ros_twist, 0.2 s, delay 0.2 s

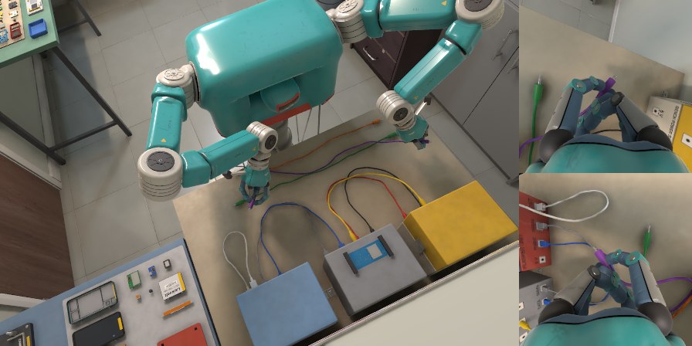R 355 -192 89, 41 -40 -82, -59 58 -57, 0, tips 0 24 80, 10 0 120, 0 -5 97, -10 0 120. L 380 363 78, 24 52 -82, 34 75 57, 0, tips 0 -24 80, 10 0 121, 0 5 97, -9 0 121. Base. Camera 758 -199 1021, -46 6 -89, 36 92 -13

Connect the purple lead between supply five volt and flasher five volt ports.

right_twist: {linear: {x: 0.071, y: 0.047, z: 0.021}, angular: {x: -0.01, y: -0.01, z: 0.69}}
right_gripper: {position: 0.000}
right_thumb: {thumb_x: 0.000, thumb_y: 0.000, thumb_z: 0.000}
right_index: {index_x: 0.000, index_y: 0.000, index_z: 0.000}
right_middle: {middle_x: 0.000, middle_y: 0.000, middle_z: 0.000}
right_ring: {ring_x: 0.000, ring_y: 0.000, ring_z: 0.000}
left_twist: {linear: {x: 0.068, y: -0.031, z: 0.007}, angular: {x: 0.03, y: 0.01, z: -0.67}}
left_gripper: {position: 0.000}
left_thumb: {thumb_x: 0.000, thumb_y: 0.000, thumb_z: 0.000}
left_index: {index_x: 0.000, index_y: 0.000, index_z: 0.000}
left_middle: {middle_x: 0.000, middle_y: 0.000, middle_z: 0.000}
left_ring: {ring_x: 0.000, ring_y: 0.000, ring_z: 0.000}
cmd_vel: {linear: {x: 0.000, y: 0.000}, angular: {z: 0.00}}
